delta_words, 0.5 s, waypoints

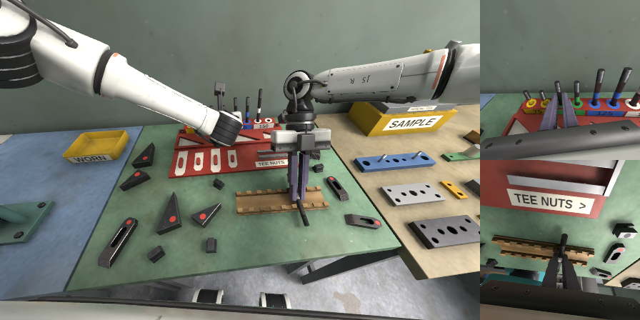R 148 369 213, 4 82 -57, 100 0 8, 11. L -97 330 496, -25 47 85, 96 0 28, 11. Base. Head 3 48. Camera 393, 0 74 67, 100 0 0

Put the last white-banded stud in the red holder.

R right 0 close 11 L right 1 near 17 ccw 2 open 10 E499500
